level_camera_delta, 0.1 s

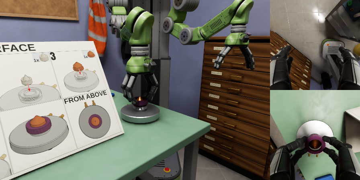R 16 201 626, 0 100 0, -89 0 -46, 39, tips 19 -27 146, 18 28 146, -18 30 146, -18 -29 146. L 456 125 863, 0 100 0, -99 0 10, 126, tips 18 74 147, 18 -74 147, -18 -74 147, -18 74 147. Base. Camera 270, 0 26 96, 100 1 0

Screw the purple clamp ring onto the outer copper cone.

R500501500500500500486t500520492i500468487m500465486r500535486 L500500500500500500500 B500500500
